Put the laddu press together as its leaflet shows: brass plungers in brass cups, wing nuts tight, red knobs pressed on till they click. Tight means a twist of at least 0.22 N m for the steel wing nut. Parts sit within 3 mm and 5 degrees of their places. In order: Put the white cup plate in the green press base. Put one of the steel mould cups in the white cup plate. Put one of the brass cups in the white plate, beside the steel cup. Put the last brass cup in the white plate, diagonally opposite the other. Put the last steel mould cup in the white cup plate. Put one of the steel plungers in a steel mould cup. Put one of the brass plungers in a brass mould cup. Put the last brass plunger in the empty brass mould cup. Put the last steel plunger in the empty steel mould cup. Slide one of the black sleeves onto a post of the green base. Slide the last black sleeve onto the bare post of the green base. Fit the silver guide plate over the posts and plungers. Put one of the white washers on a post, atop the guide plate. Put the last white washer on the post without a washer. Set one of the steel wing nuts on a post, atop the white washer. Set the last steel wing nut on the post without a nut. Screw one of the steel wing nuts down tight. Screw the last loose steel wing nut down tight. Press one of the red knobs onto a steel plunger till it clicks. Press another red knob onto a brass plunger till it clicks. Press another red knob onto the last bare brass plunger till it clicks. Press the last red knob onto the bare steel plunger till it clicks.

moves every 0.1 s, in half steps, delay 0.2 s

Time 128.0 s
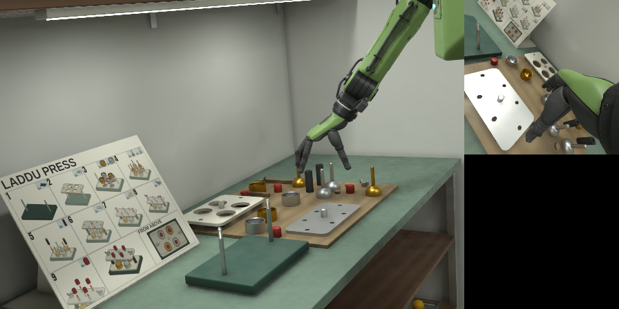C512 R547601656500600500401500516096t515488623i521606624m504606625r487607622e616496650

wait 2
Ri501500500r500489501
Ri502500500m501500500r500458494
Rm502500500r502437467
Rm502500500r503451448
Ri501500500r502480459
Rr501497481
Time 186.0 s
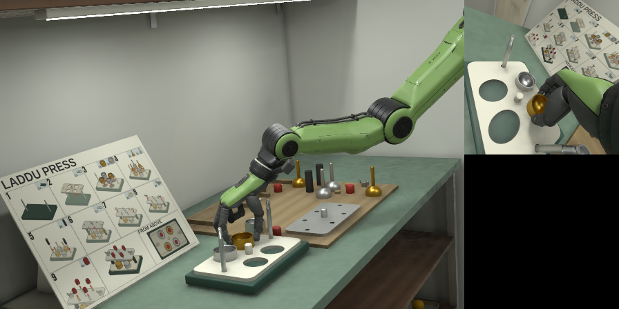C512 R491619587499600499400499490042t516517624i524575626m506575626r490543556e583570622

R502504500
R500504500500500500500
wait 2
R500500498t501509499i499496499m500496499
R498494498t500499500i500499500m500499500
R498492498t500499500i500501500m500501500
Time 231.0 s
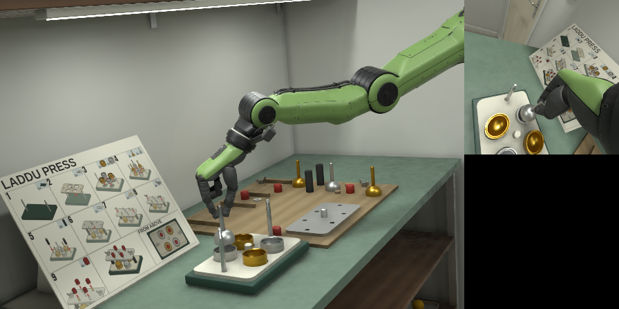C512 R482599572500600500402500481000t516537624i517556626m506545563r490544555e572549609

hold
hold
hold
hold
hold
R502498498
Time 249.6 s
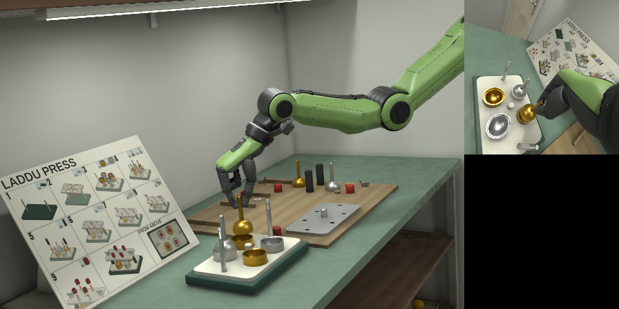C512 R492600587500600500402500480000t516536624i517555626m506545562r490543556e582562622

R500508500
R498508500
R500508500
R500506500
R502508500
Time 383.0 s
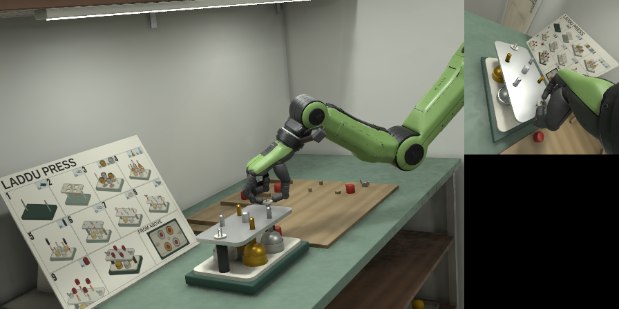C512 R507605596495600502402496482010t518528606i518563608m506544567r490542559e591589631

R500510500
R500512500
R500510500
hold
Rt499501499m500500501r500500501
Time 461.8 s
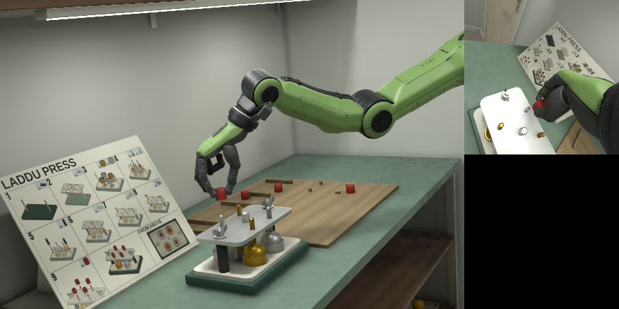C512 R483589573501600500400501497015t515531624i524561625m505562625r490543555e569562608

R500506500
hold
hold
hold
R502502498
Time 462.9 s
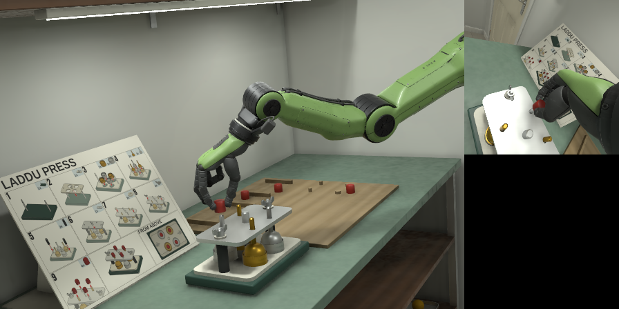C512 R482594571497600502400497493015t515531624i524561625m506562625r490543555e570565609

R500510500500500500500
R500510500
R502512500
R502514500
R500514498
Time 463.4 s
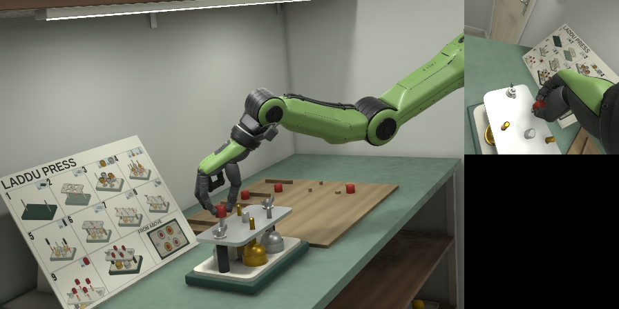C512 R482596571496600502400496492015t515531624i524561625m506562625r490543555e570567609

R498510500
R500514500
R500518500
R500524500
R500528500
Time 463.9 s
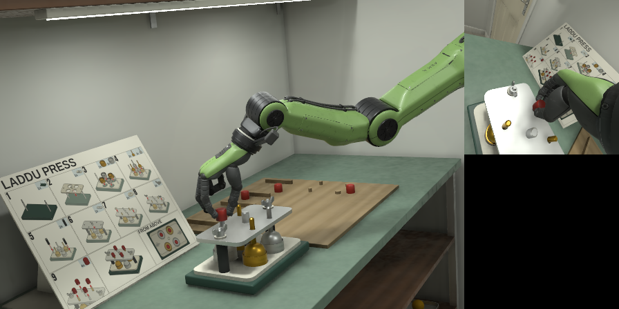C512 R482598571496600502400496492015t515531624i524561625m506562625r490543555e571567609

R500532500
hold
R494506499500500500500t503528489i498489496m499486494
R496506499500500498500
hold
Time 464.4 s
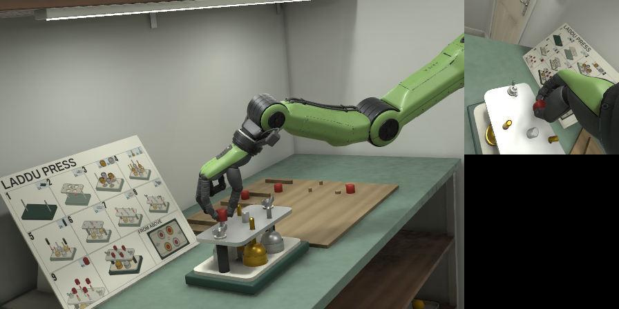C512 R482599571495600501400495492015t515531624i524560625m506561625r490543555e571568609

hold
hold
hold
R500506498500500498500t503526490m500486494
R502502498t501513496i499495498m500493497
R502496498t500499500i500501500m499500500
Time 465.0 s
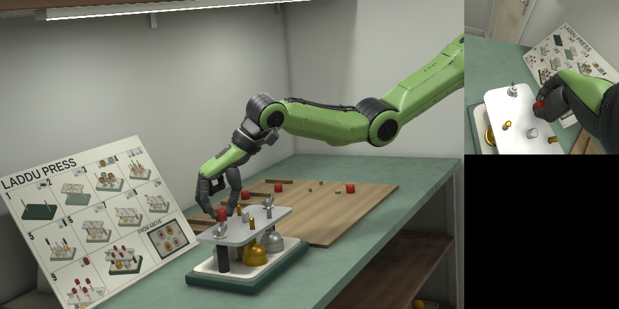C512 R482599571495600502400495492015t515531624i524561625m506561625r490543555e571568609

R502494500t500498500i500501500m500501500
R502490500t500497500i500502500m500502500
R502486500t500497500i500503500m500503500
R502480500500500500500t500495500i500507500m500506499r500499503
R499474506500502498500r500499505
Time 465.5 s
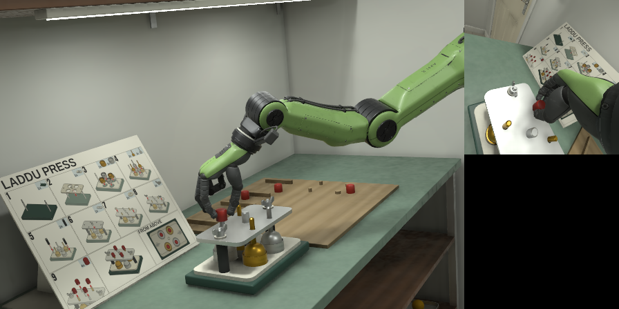C512 R483598571496600502400496492020t515528624i524563625m505564626r490543555e571568609

R497468514498506498500m501504500r500499506
R495476526499512496500r500499506
R494488533497516493500r500499505
R495496530499514494500
R499498518498508498500r500499502
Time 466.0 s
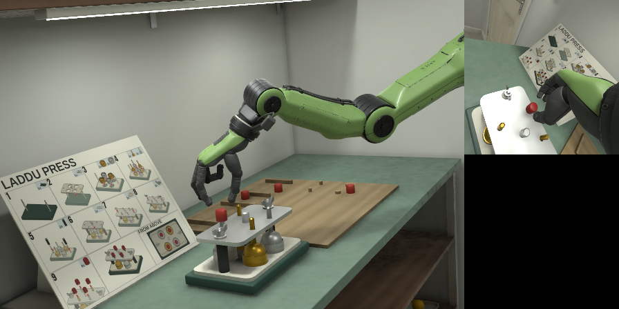C512 R482592573497600502400497495031t515524624i524570625m506570625r490542561e569565610

R501500508500504500500
hold
hold
hold
B500500496
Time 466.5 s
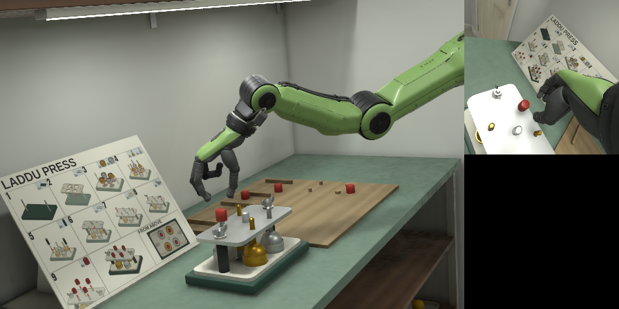C512 R482591578501600500400501504032t515523624i524570625m506571625r490540566e568563611

B500500486
B500500471
R499500504 B500500456
B500500444
B500500434
R500498502 B500500428
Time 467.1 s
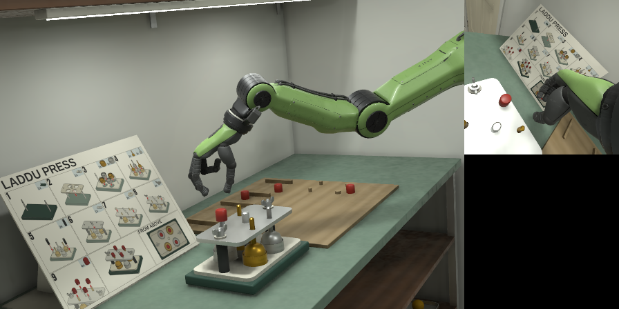C512 R480591593501600501401500511032t515523624i524570625m506571625r490540566e568564620

B500500425
B500500426
B500500429
B500500436
B500500446
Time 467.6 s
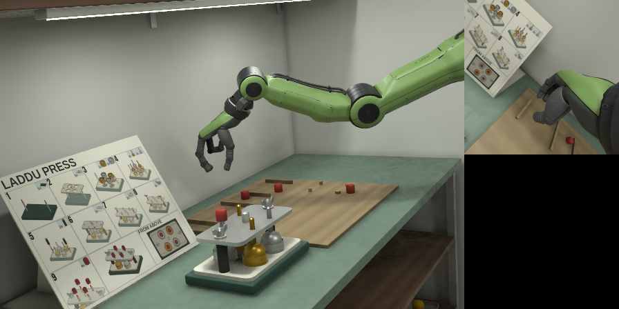C512 R481591648501600501407501536032t515523624i524570625m506571625r490540566e574563651

R501500498 B500500459
R501500496 B500500474
hold
R500500494
hold
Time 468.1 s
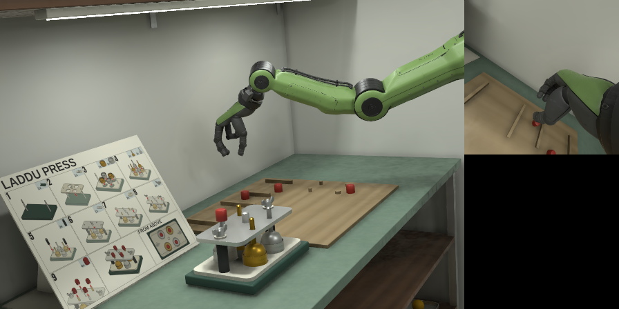C512 R490591684501600500415501552032t515523624i524570625m506571625r490540566e582563670

hold
R501500502
hold
hold
hold
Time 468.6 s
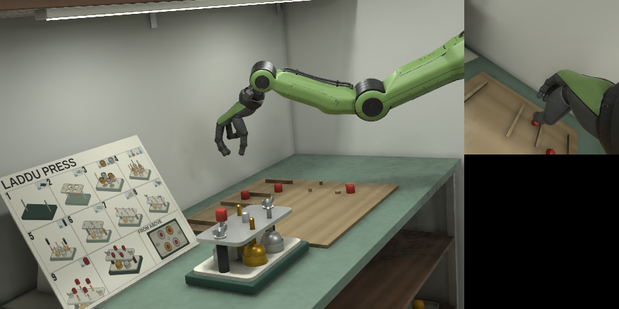C512 R490591684501600500415501552032t515523624i524570625m506571625r490540566e582564670

R505500509500504500500
R509502520500508500500
R514506542500514500500
R520512557500520500500
R520536557500520500500
R516562547501518502500
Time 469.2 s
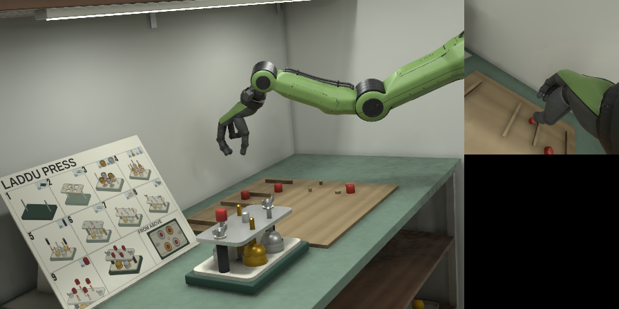C512 R492592688501600500418500557032t515523624i524570625m506571625r490540566e583564673

R510574528
R506568513500504500500
R503552503
R502532499
R502514499
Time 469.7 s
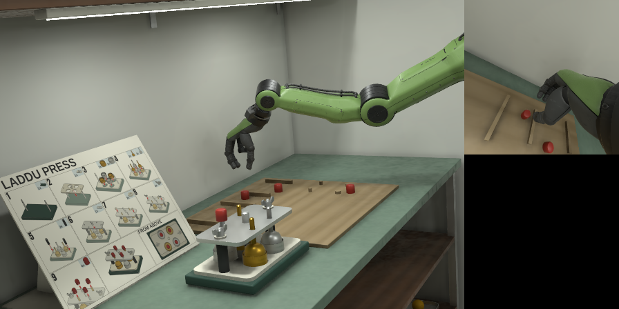C512 R495604698500600500425500567032t515523624i524570625m506571625r490540566e587569677

hold
R500500500
hold
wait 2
R499506498500498500500
R499516498
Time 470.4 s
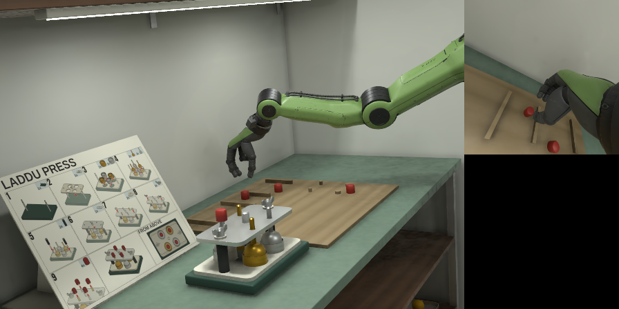C512 R496611699500600500426500567032t515523624i524570625m506571625r490540566e588570677

R498530501500498500500
R496542501501496502500
R498550501500494500500
R499550498500494500500
R499536498
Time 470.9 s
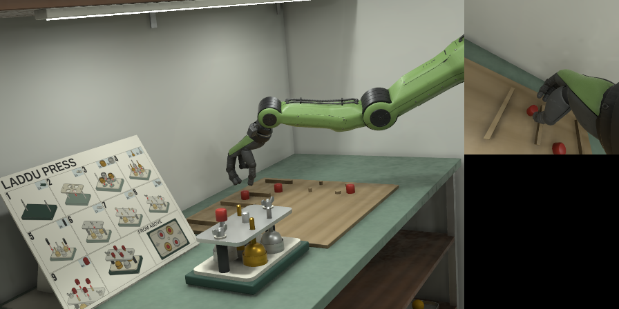C512 R495618699500600500424500565032t515523624i524570625m506571625r490540566e588571676

R500522500
R500510500
hold
hold
R500498500
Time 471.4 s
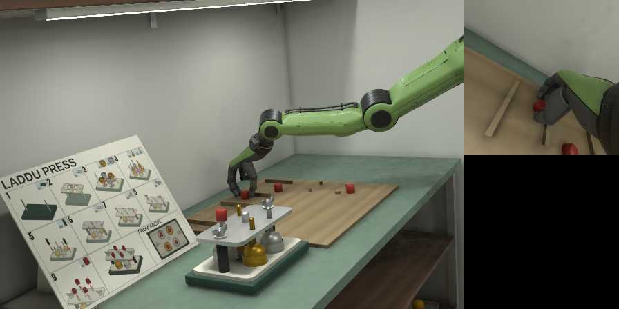C512 R495625699500600500422500563032t515523624i524570625m506571625r490540566e588572675

hold
hold
R501500502
hold
hold
R500498500
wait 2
Rt500504500i500496500m500495500
hold
Rt500504500i500496500m500495500
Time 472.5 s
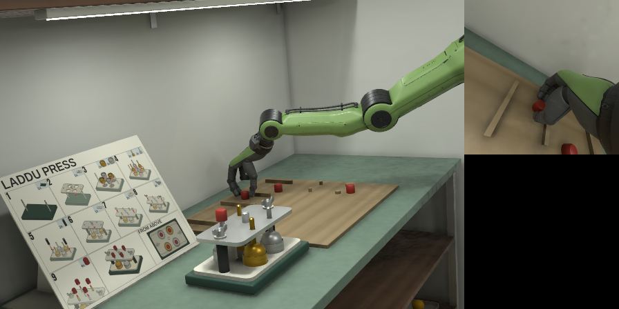C512 R495625699500600500423500563032t515523624i524570625m506571625r490540566e588572675

Rt500504500i500496500m500495500
Ri500496500m500495500
Rt500504500i500496500m500495500
Rt500499500i500496500m500500499
Rt501505499i499498500m500497499
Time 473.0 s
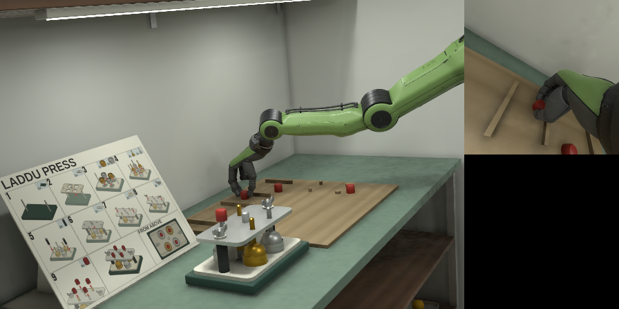C512 R495625699500600500423500563019t515529624i524564625m506563626r490540566e588572675

Rt502517495i498494498m500492497r500501498
Rt502522493i498492497m499490496r500500497
R500496500t502520494r500500497
R497486499i499490497m500490496r500500497
R497466499500502500500m500490496r500500497
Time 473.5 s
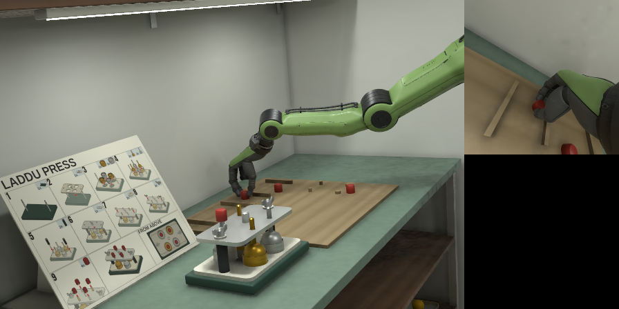C512 R495625699500600500423500563016t515530624i523562625m506561625r490540564e588572675

R499444496500504500500t501519494r500500497
R499420490
R498402477t501520493r500501497
R499396454500494500500t502522492i498489496m500489495
R499404424500484500500t502524491i498488496m500488495r500501498
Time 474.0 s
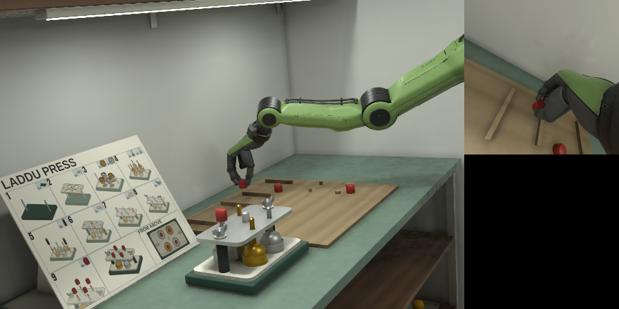C512 R495614698500600500424500565016t515530624i524562625m506561625r490540560e588570676

R499418399500474500500t502527490i497486495m499486494r500501498
R498438384499468498500
R497458374499464498500r499501499
R495470368500462500500m500487494
R496478366500460500500
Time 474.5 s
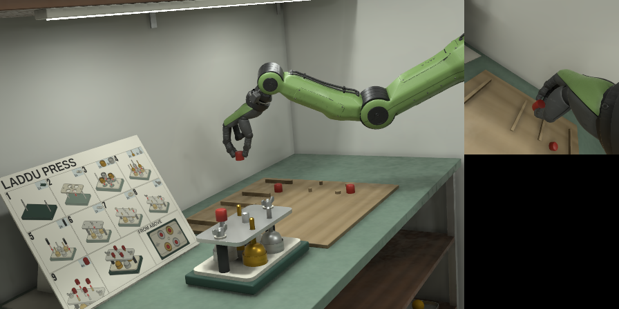C512 R494591678499600500414499551015t515531624i523562625m505561625r490542556e585569670

R496484366499460498500
R495488364499460498500
R495492362500460500500
R497496362500460500500
R497498363500462500500
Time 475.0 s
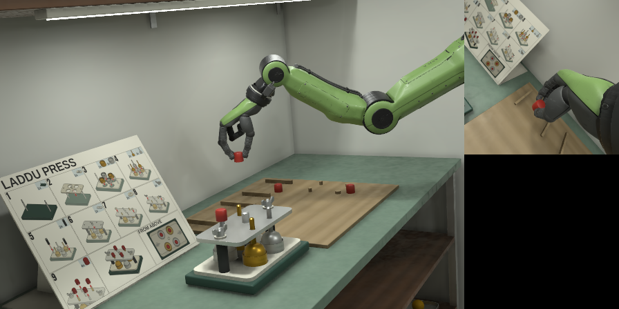C512 R493585643500600501402500518015t515531624i523562625m506561625r489543556e582569652

R497500363498462501500
R497502363500464500500
R498506372500468500500
R499508386498472501500
R498514410498480501500
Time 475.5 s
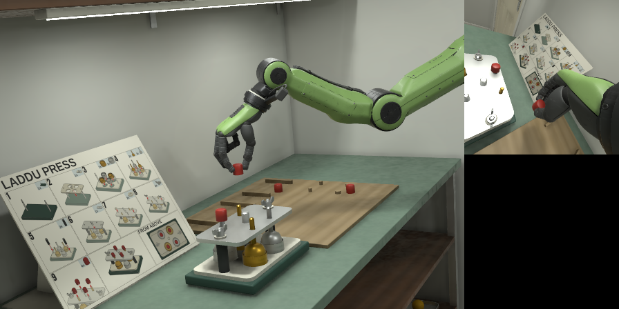C512 R493585612500600500401500486015t515531624i523562625m506561625r489543556e581564633

R499522435498486501500
R500526462500492500500
R500526483
R501518497
hold
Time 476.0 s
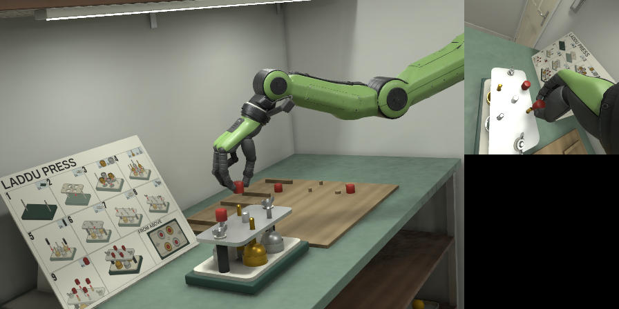C512 R492589587500600501406501466015t515531624i523562625m506561625r489543556e581556622

R500502500499500503500
hold
Rt501527489
hold
hold
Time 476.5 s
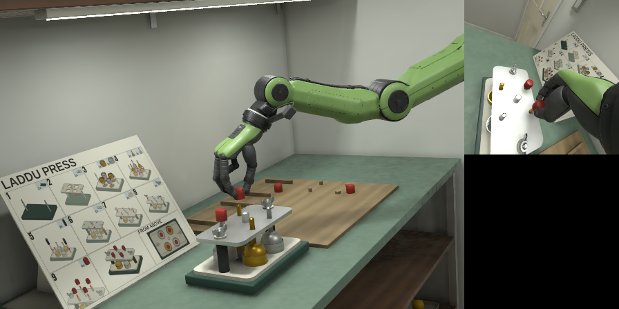C512 R492592587499600500406500466015t515531624i523562625m506561625r489543556e582558622

R500502500
R498506501500502500500
R496508501
R496510501498504501500
R498510501
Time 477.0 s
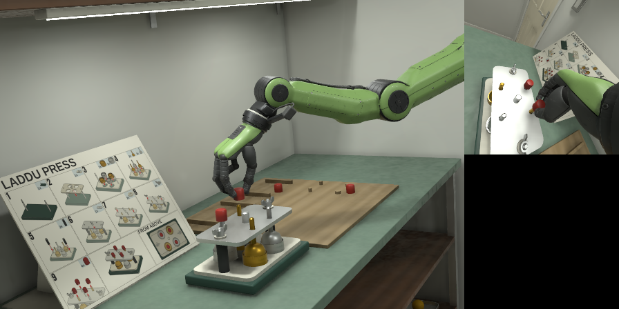C512 R492593587499600500406499466015t514531624i523562625m506561625r489543556e582558622

R500512500
R500512500
R500512500
R500510500
R500510500
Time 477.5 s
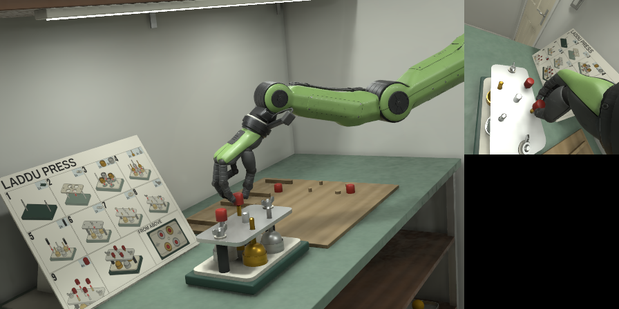C512 R491595587499600499405499467015t514531624i523562625m506561625r489543556e582558623

R500512500
R500512500
R500512500
R500512500
R500516500
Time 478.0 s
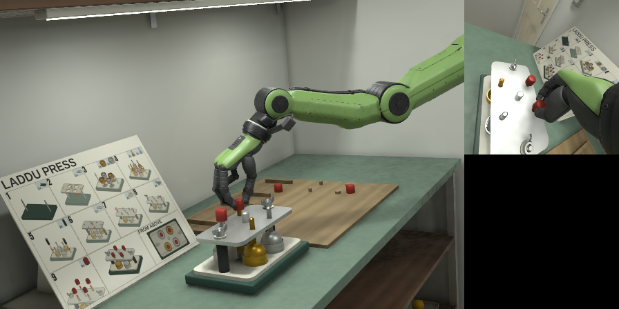C512 R491598587499600499405499467015t514531624i523562625m506561625r489543556e582559623

R500522500
R500526500
R500530500
R500532500
hold
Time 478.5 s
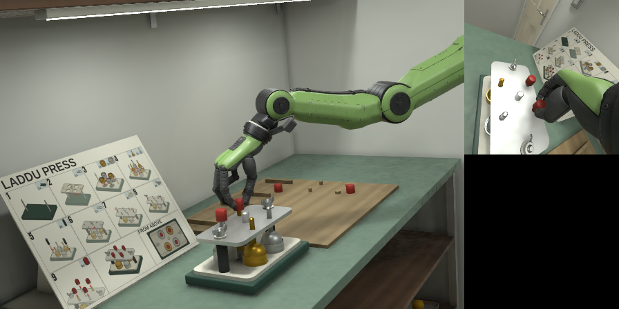C512 R491599587498600498405497467015t514531624i523561625m506561625r489543556e582559623

Rt504528489
R493506498500500500500
hold
hold
Ri499489496
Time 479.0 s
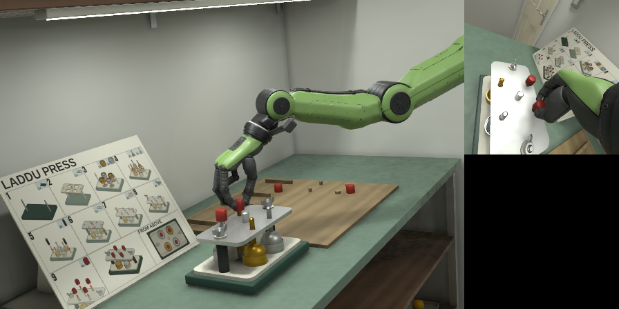C512 R491599587498600498405497467015t514530624i523561625m506560625r489543556e582559623

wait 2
R499502498t502518495i499493498m500493497
R500496500t500503500i499499500m500499500
R500494500t500499500i499501500m500501500
R500492500t500498500i500502500m500502500
R500484500t500497499i500503499m500503499
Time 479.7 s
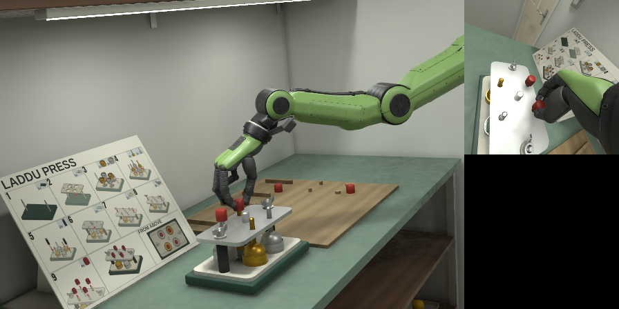C512 R491598587498600498405497467017t514529624i524561625m506560625r489543556e582560623

R503478501t500495500i500506500m500507500r500499502
R509474507i500507500m500507500r500499505
R515474518500502500500t501498500m500505500r501499505
R529478534501506497500t501500500m500503500r501499506
R543486551501508497500r500499505
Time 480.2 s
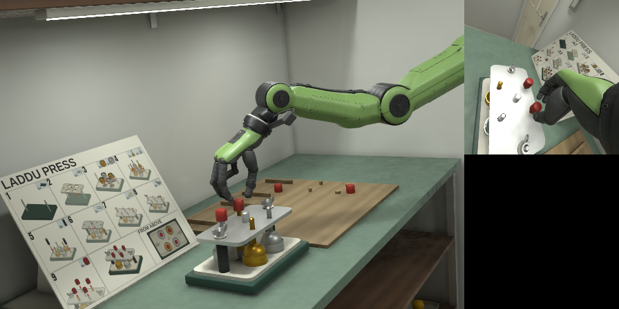C512 R492594587497600498405497468029t514523624i523568625m506568625r489542558e582561623

R556492565501512497500r500499504
R561496572501514497500
R556500565501514496500
R544502553501512496500
R529504534501508496500
